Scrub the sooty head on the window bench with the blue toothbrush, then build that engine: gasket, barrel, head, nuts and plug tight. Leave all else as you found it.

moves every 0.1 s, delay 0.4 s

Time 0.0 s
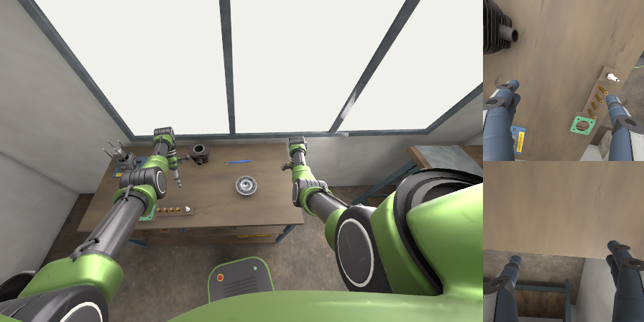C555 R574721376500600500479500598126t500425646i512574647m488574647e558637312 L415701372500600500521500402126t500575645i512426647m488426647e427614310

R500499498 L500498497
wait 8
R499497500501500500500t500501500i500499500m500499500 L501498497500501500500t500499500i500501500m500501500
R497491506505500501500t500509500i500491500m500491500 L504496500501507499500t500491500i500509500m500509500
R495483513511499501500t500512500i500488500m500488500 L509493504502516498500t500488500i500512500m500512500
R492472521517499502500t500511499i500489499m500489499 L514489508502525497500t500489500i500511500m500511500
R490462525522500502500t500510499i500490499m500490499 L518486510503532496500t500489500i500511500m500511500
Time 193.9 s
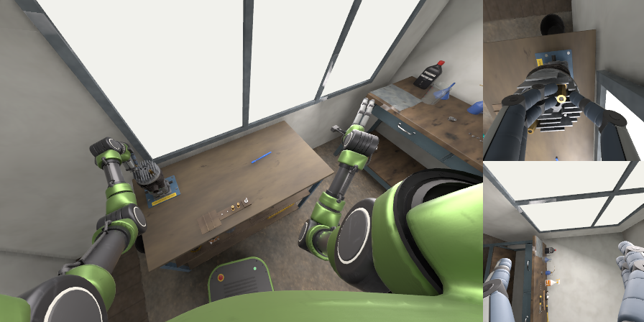C555 R622622391547500588500400500126t500413639i512586640m488585640e562653279 L360687377500600500473500596016t500517645i512483646m488484647e410633286

L501499498501547502500t500496500i500504500m500505500
L501498498502560503500t500501500i500505500m500505500
L501499498503566503500t500497499i500502499m500502499
L501499498503567505500t500492497i500504498m500504498
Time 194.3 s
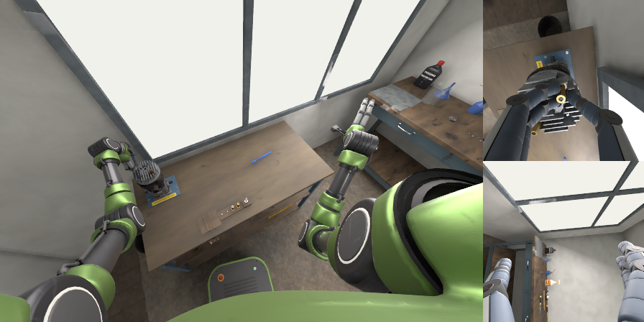C555 R622622391547500588500400500126t500413639i512586640m488585640e562653279 L360687377500600500490500599006t500512645i512488647m488490647e409632286

L501499498504567506500t500487494i500507496m500507496
L501498498504567509500t500487494i500508497m500508496
L501498497504567511500t500487494i500508497m500509496
L501498497503567513500
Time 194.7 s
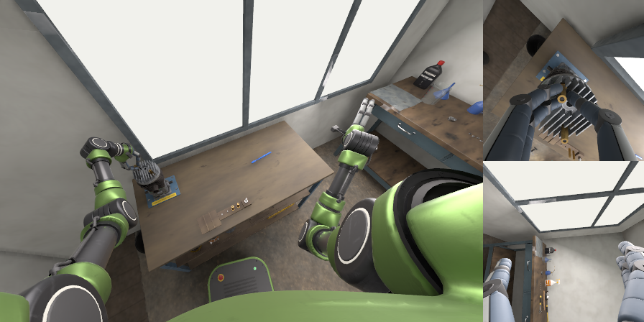C555 R622622391547500588500400500126t500413639i512586640m488585640e562653279 L360687376496600503561500579004t500512646i512490646m488492647e402625290

L500498497502566514500t500488495
L500498498500566516500
L500497498499565517500
L499497499497565517500
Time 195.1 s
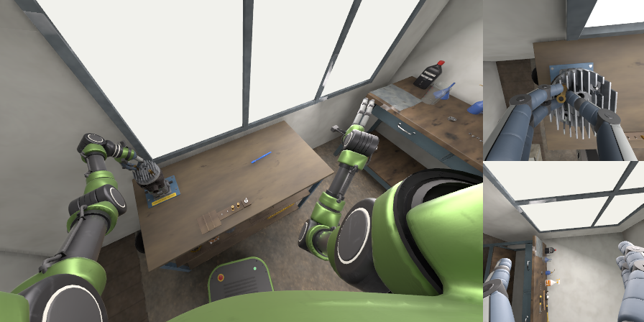C555 R622622392547500588500400500126t500413639i512586640m488585640e562653279 L361688376490599514599508511001t500510645i512491646m488493646e398616296

L499497499495565517500
L499497500492565516500
L499497500490565515500
L498497501488565513500
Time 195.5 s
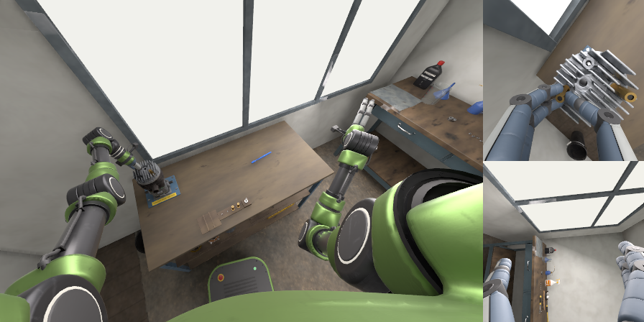C555 R622622392547500588500400500126t500413639i512586640m488585640e562653279 L361688375487596524568527431000t500510644i512491646m488494646e400612301

L499497502487566511500
L499496502486566510500
L500496503486567508500
L500496503487567507500
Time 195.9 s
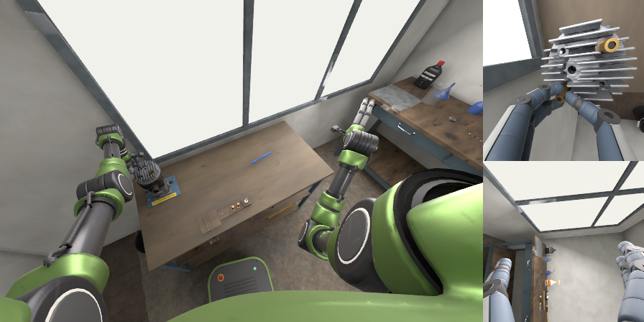C555 R622622392547500588500400500126t500413639i512586640m488585640e563653279 L360688375489597523504524403000t500510644i512491646m488494646e405612304

L500497502488567505500
L500496502490567504500
L501496502491567502500m500506497
L501496502493568501500
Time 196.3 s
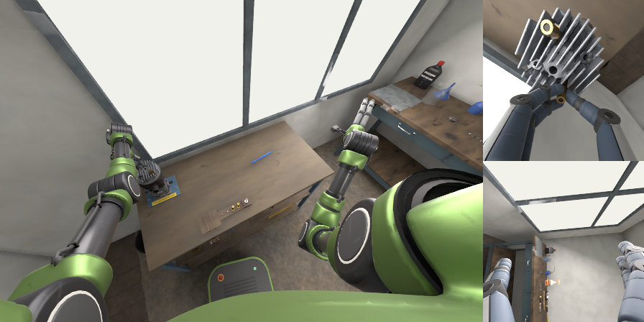C555 R622622391547500588500400500126t500413639i512586640m488585640e563653279 L360688375496599513431507428000t500511645i512492645m488495646e410616303

L501496501495568500500
L501496501497568499500
L501496501498564498500
L501496501499545499500m500505498
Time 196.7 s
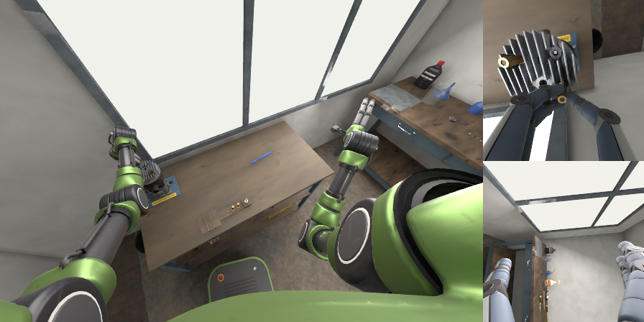C555 R622622391547500588500400500126t500413639i512586640m488585640e563653278 L360687376501600501400501500000t500511645i512492646m488495645e414625296

hold
hold
hold
hold
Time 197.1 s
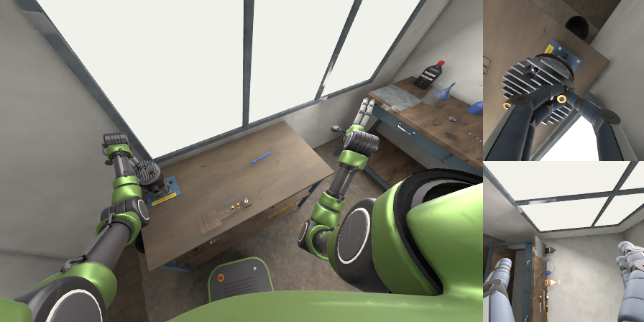C555 R622622391547500588500400500126t500413639i512586640m488585640e563653278 L360687376503600495426506567000t500511645i512492646m488495645e412630290

L501496499501496501500t500490496i500505498m500504499
L501496499501489501500t500497498i500502499m500501499
L501496498502474502500t500501500i500499500m500499500
L501496498503459503500t500502500i500498500m500498500
L501497497504446503500t500503500i500497500m500497500
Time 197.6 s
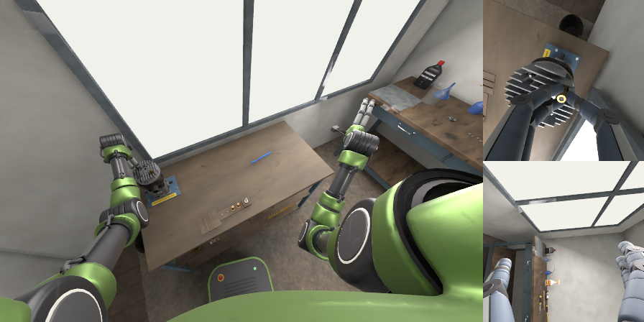C555 R622622391547500588500400500126t500413639i512586640m488585640e563653278 L360687376502600495431505572000t500511645i512492646m488495646e412631289

L501498498505439503500t500504500i500496500m500497500
L500498498506435502500t500507500i500492500m500491500
L500498498507433502500t500506499
L500498497509433500500t500503500
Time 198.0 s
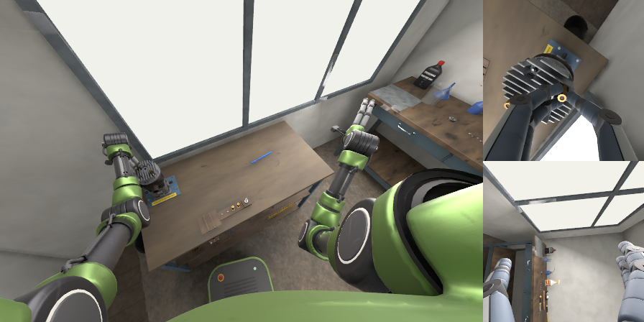C555 R622622391547500588500400500126t500413639i512586640m488585640e562653279 L360687376501600499407502536006t500514646i512490646m488491646e414629292

L500498496511433499500t500499500
L501497496512434498500t500499500
L501496496513434496500t500499500m500499500
L501496496514434494500
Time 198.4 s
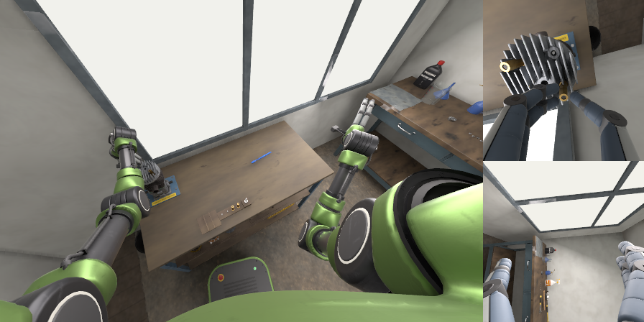C555 R622622391547500588500400500126t500413639i512586640m488585640e562653278 L360686376498600507409501459020t500521645i512482646m488484646e412621300

L501497496514434492500
L501498496513435490500
L501498497512436488500
L501498498510436486500
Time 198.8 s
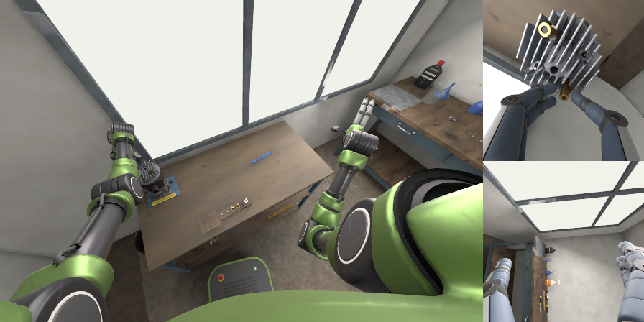C555 R622622391547500588500400500126t500413639i512586640m488585640e562653278 L360686376492598518457513410020t500519645i512482646m488482646e408614304

L501498499508436485500
L501498499505435484500
L501499500503435483500
L500500499501435483500
